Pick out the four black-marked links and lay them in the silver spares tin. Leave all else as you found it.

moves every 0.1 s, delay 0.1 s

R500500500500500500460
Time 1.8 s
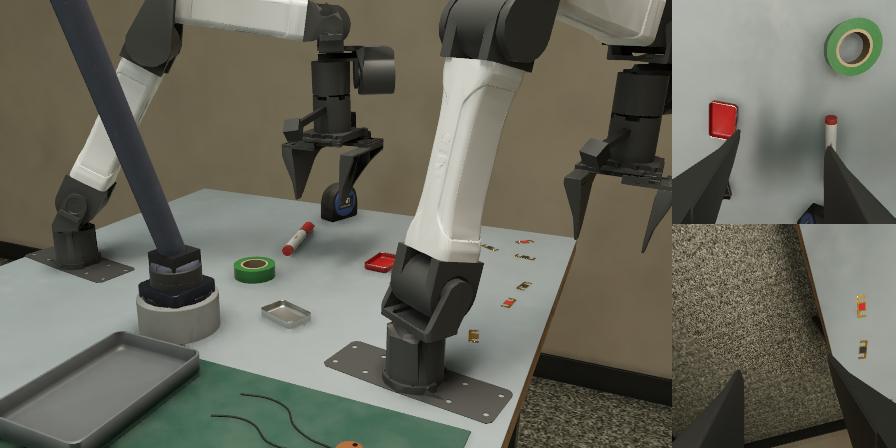C518 R584568436500600501418500558075 L492568486501600499418501558075

R497503505501501499460 L495500503500505498500
R493509514502501498461 L488499507500513494500
R488517527504503497500 L477497514501527488500
R483525541506505495500 L469495521503541481500
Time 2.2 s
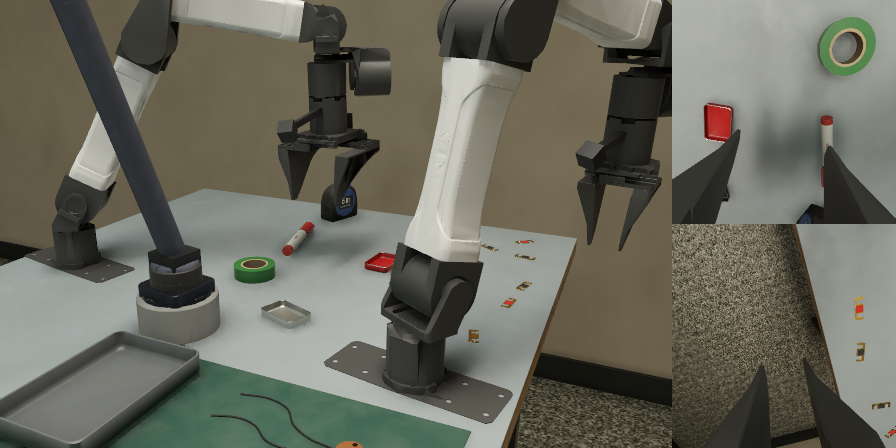C518 R582569438500600501418500557029 L489568487501600499421502561075

R481531552508507493500 L464495527506553476500
R481535560510509491500 L462495530509560472500
R483533561511510490500 L466496530512561471500
R485529560512511490500 L472497528514559472500
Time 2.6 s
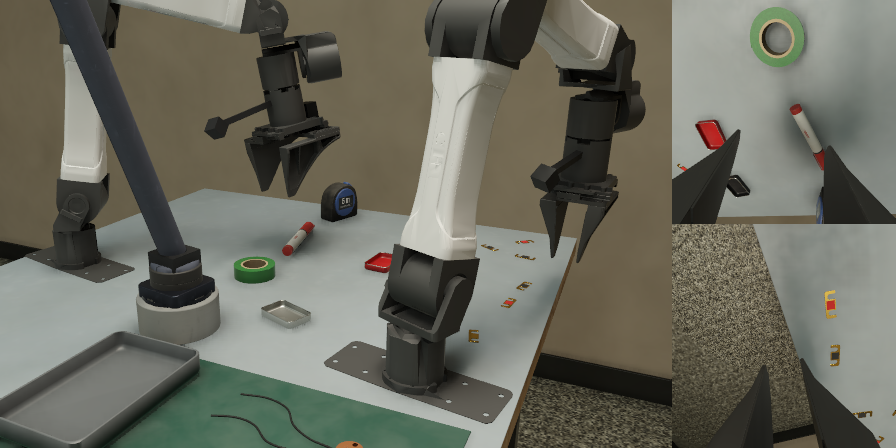C518 R574578450503600504418500558029 L474566494518598499452510587075

R490524551511510491500 L481497523514551475500
R495520540509509493500 L489497518513541480500
R500515528 L497497512510530485500
R503509517504506496500 L502498508
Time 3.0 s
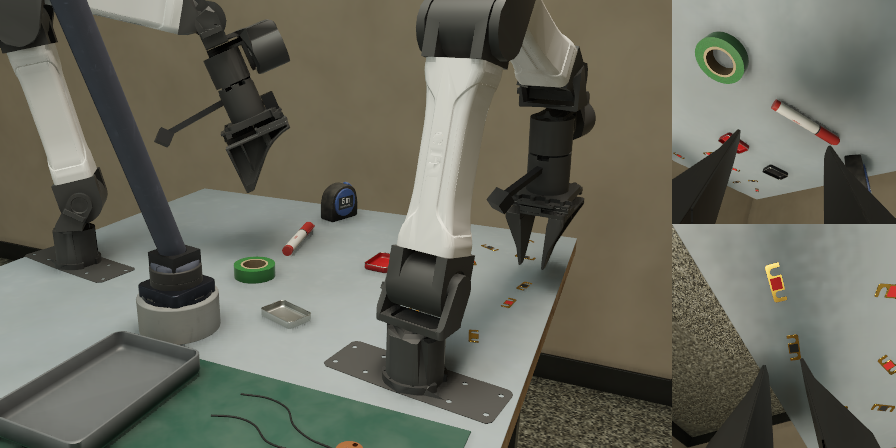C518 R569585463509599512422500562029 L465566500538593498495505600075

L505498504
hold
hold
R502505503
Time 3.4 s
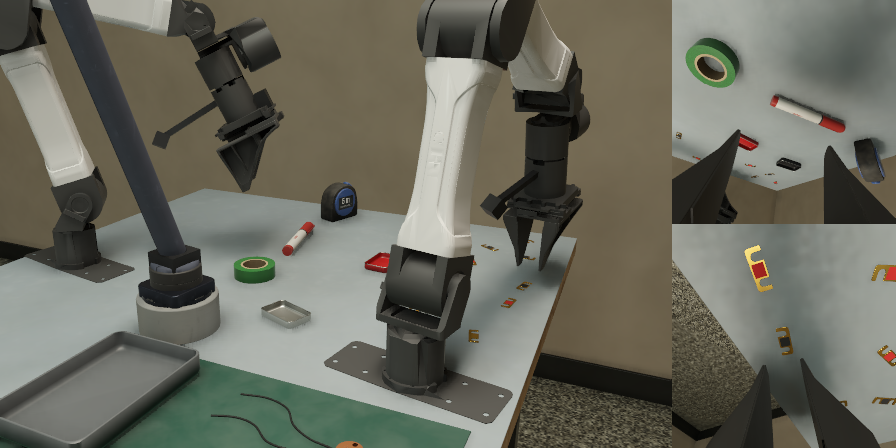C518 R569587466512598514424500565029 L465566502542591497506500600075

R502510504501502499500
R502515504
R502517505
R502516505502501498500
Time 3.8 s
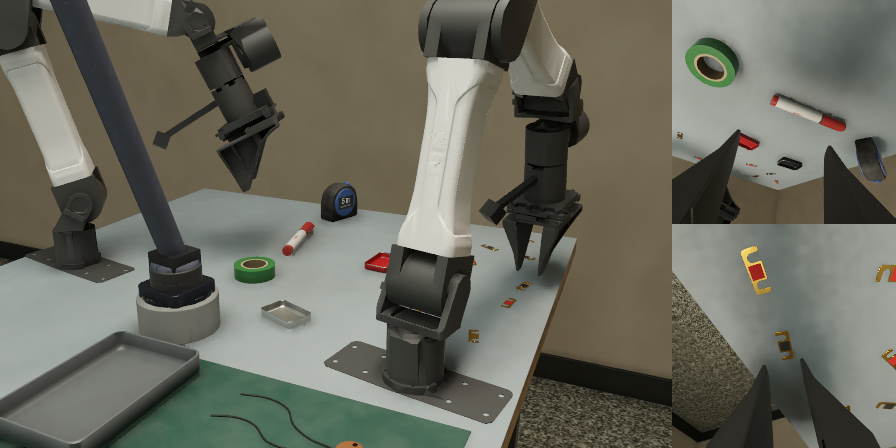C518 R569589466511598514425500566029 L465565502542591497507500600075

R503514506
R502511503501501498500
R500509500499501500500
R499507498
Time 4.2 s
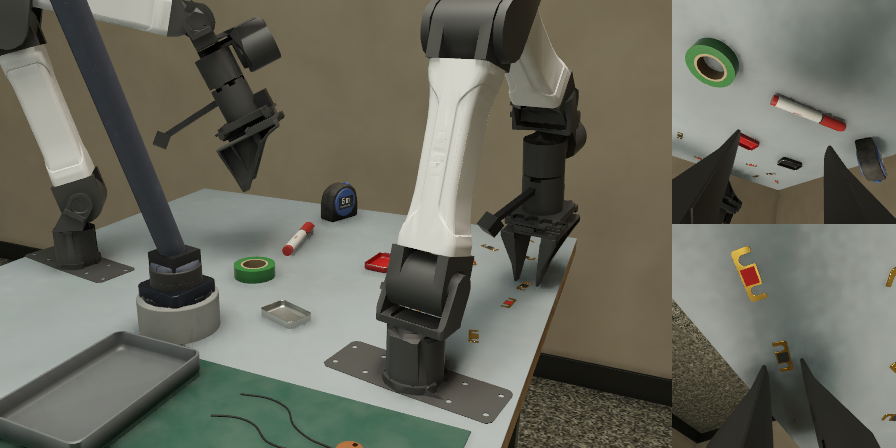C518 R569593467512598514425500566029 L465565502542591497507500600075

hold
R498504498499501500480
hold
hold
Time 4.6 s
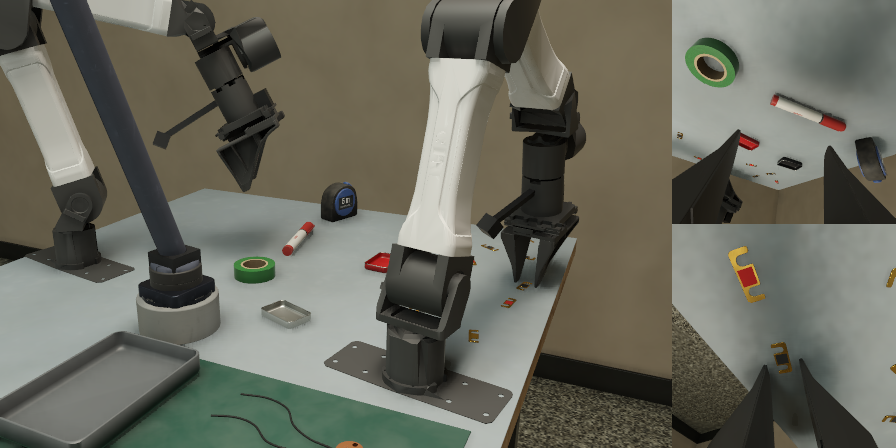C518 R568593467512598515425499566011 L465565502542591497507500600075

hold
R500504498498501500497
hold
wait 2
R498504496503501496500
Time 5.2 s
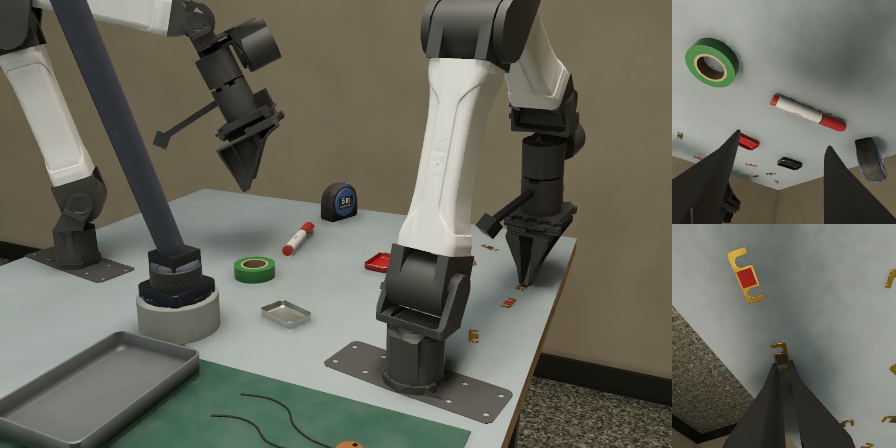C518 R568593467512598514425499566011 L465565502542591497507500600075

R497504494507501492500
R496505493512501488500
R500506497514501486500
R502507499515501485500
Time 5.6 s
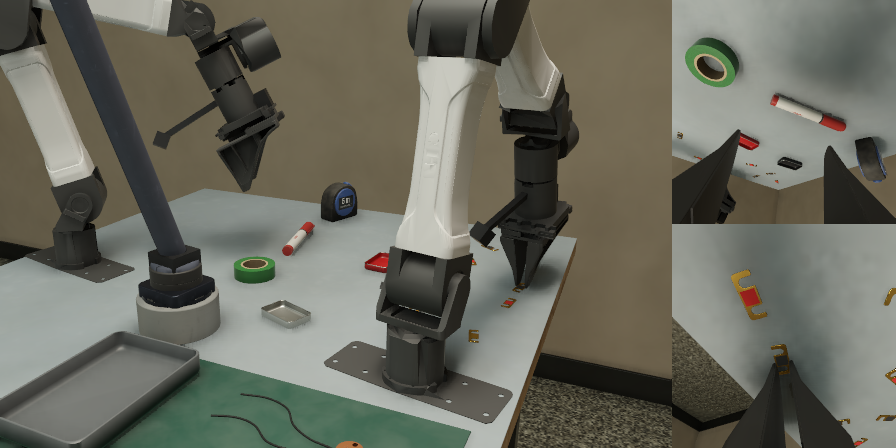C518 R566593465517596521425499566011 L465565502542591497507500600075

R503507501514501486500
R507502506513501487500
R511495512511501489500
R511486512508502492500
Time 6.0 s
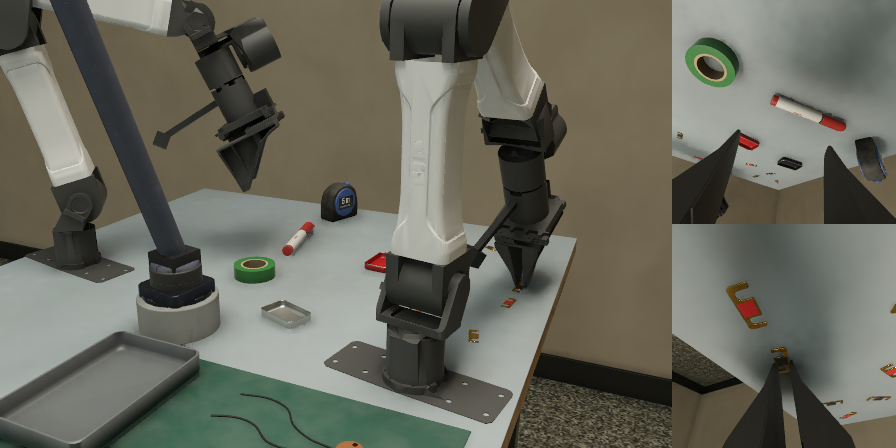C518 R566593464529589535424499565011 L465565502542591497507500600075

R509476511506501494500
R501471509503499496500
R488469508499495497500
R462477506492487499500
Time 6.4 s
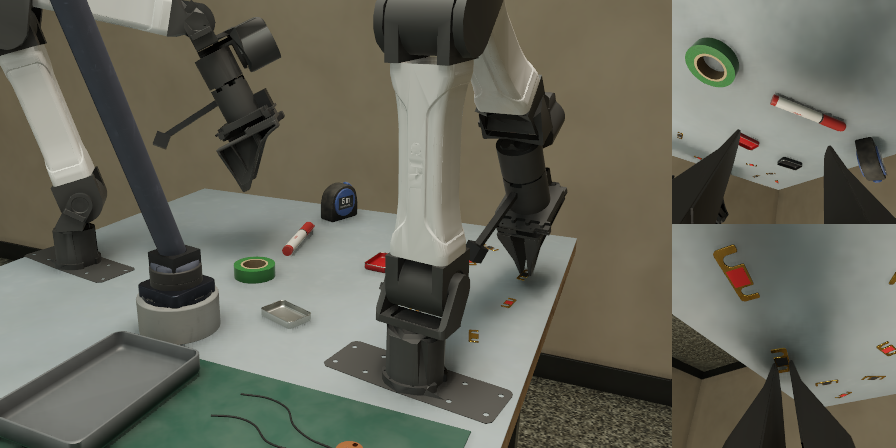C518 R568586469535584541424499565011 L465565502542591497507500600075

R437486503485480500500
R419494497481474501500
R412498489479470500500
R411501480479469500500
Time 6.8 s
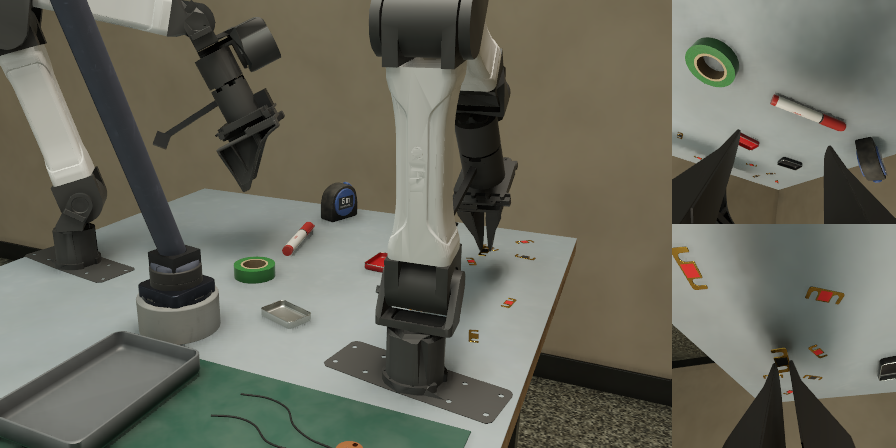C518 R546581474524588541409506542011 L465565502542590497507500600075

R414502474480468500500
R416502469482468500500
R419501465484467500500
R421500460486466501500
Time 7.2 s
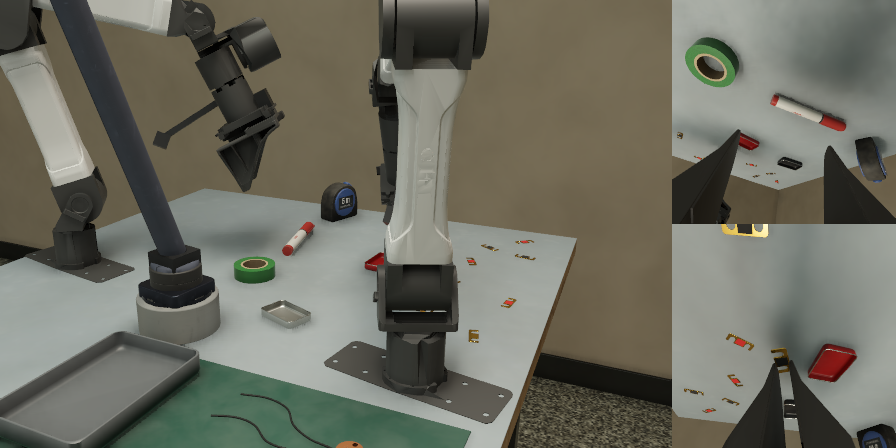C518 R522581470512593534401509510011 L465565502542590497507500600075

R423499455487465501500
R425499450489463502500
R430500446490462503500
R438504446491464504500
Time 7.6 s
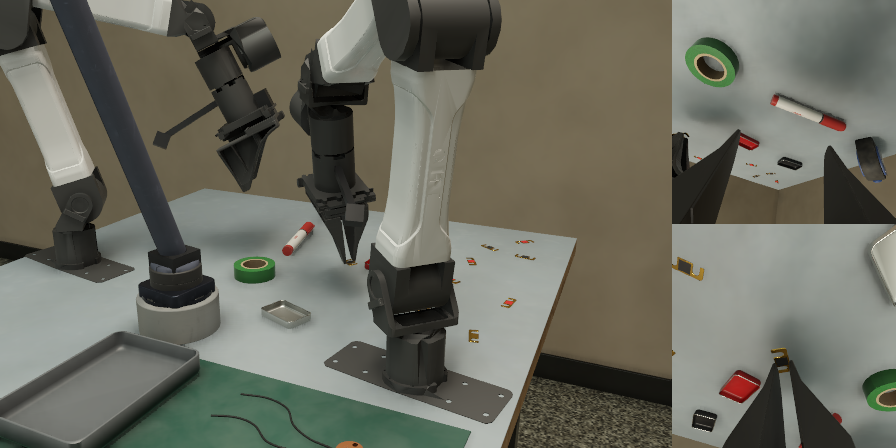C518 R497581458500596526405508470011 L465565502542590497507500600075

R449509450492468504500
R462513460494475504500
R474514472496482504500
R483510485499489504500
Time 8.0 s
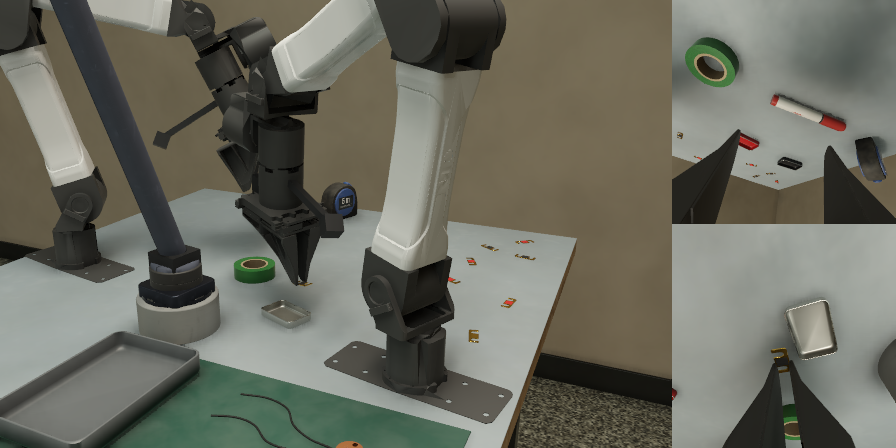C518 R482584444490598517419502441011 L465565502542590497507500600075

hold
hold
hold
R493503500
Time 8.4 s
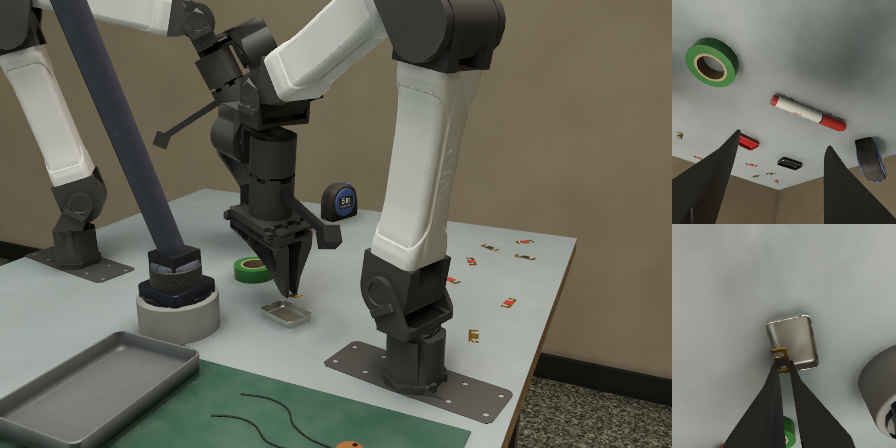C518 R479586441487598516423500436011 L465565502542590497507500600075

R491507498500499502500
R489511497
R489514497
R490514498500501503500
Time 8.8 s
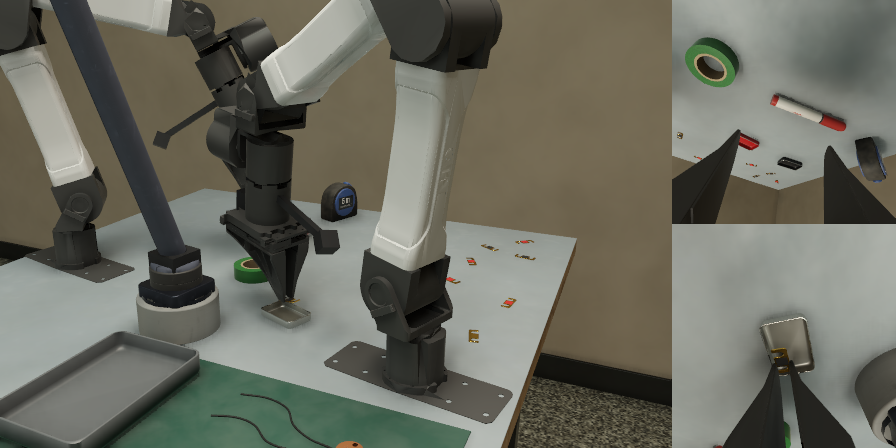C518 R478588440487598515424500435011 L465565502542590497507500600075

R492514499
R493512500
R494510501501501503507
R494507502
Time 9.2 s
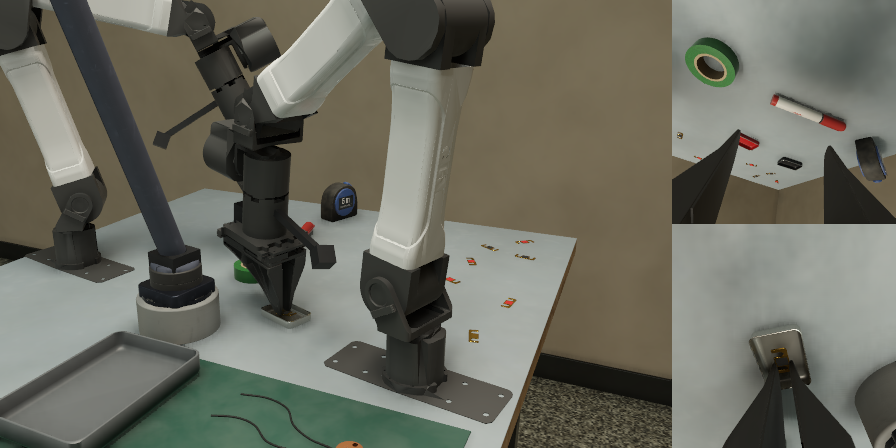C518 R477591439486598515424499435012 L465565502542590497507500600075

hold
hold
hold
hold
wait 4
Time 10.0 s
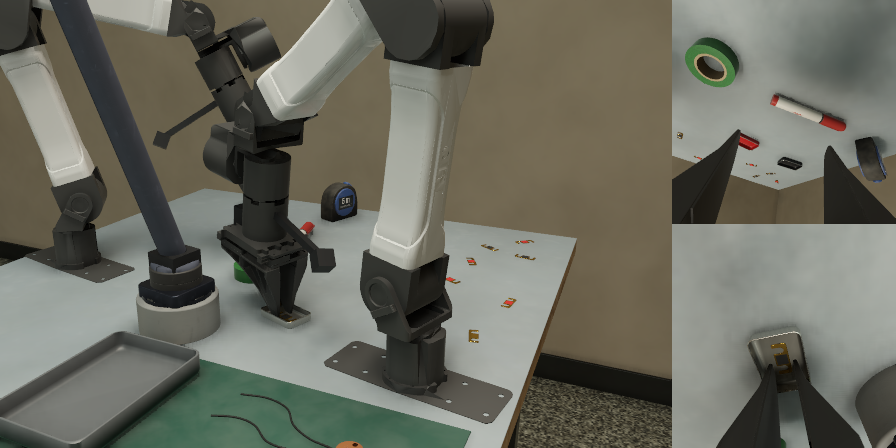C518 R477592439486598515424499435018 L465565502542590497507500600075

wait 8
R496493501
R498483501
R501475505500501502500
R510472510
R528477521498502498500
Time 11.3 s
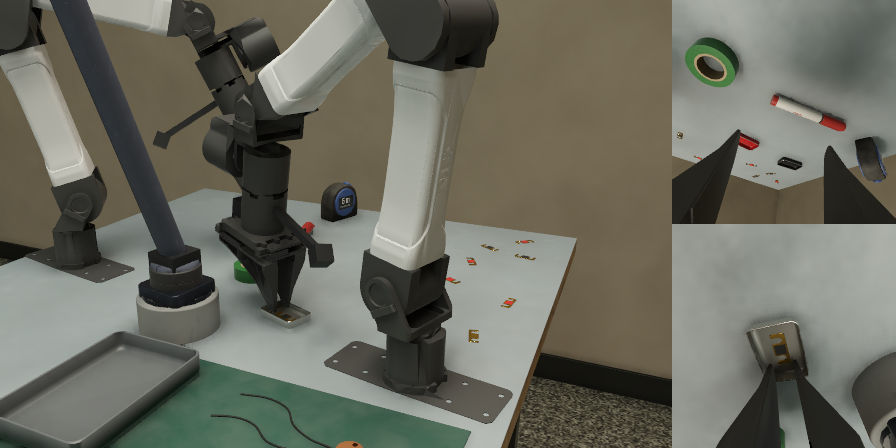C518 R476589441483597517423498436018 L465565502542590497507500600075

R546484533497501497511
R560491543497501496500
R567496548
R569499550497497497500
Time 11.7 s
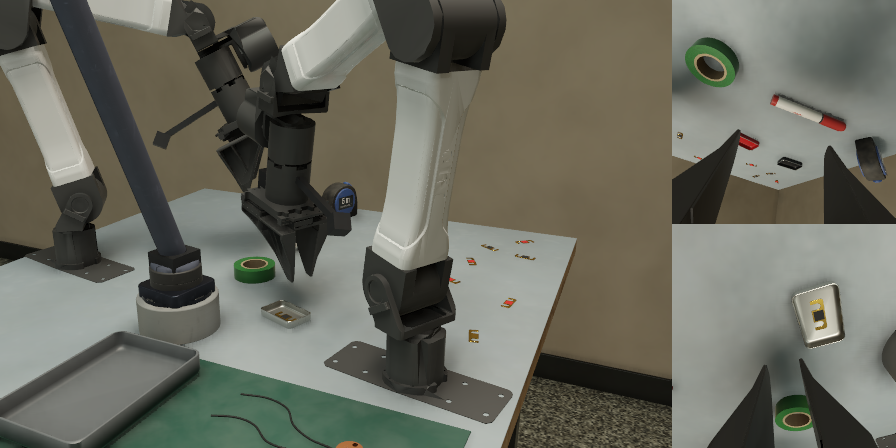C518 R486583451485597518418498442029 L465565502542590497507500600075

R569499551498495498500
R568499551498495498500
R569499551499495499500
R568499550499495499500
